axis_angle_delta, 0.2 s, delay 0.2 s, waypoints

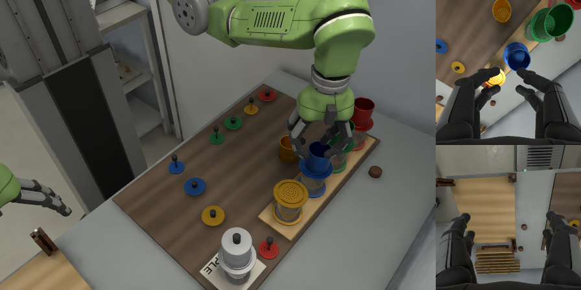R 343 -304 214, 0 0 -100, 0 100 0, 126, tips 18 -74 147, 18 74 147, -18 74 147, -18 -74 147. L 584 186 196, 0 0 -100, 73 68 0, 27, tips 18 21 147, 18 -22 147, -18 -22 147, -18 22 147. Base. Camera 786 -260 702, -50 46 -73, 72 70 -5

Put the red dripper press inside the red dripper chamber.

right position: 0.1 0.0 0.0; rotation: 0.97 0.16 0.16 0.1
left position: 0.6 -9.2 -3.0; rotation: 0.00 0.00 -1.00 11.5; gripper: 1.1; thumb: 0.0 -0.6 -0.2; index: 0.0 0.8 -0.3; middle: 0.0 0.8 -0.3; ring: 0.0 -0.8 -0.3
base: -0.1 0.1 0.0
